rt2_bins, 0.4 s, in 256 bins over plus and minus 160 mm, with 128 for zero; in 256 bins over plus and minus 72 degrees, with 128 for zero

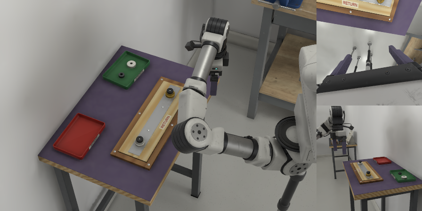R 483 -272 197, 0 0 -100, 0 -100 0, 110. Base. Camera 556 978 1496, 6 -65 -75, -100 -6 -3

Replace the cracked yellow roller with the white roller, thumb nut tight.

0 128 128 128 128 128 128 0 133 123 128
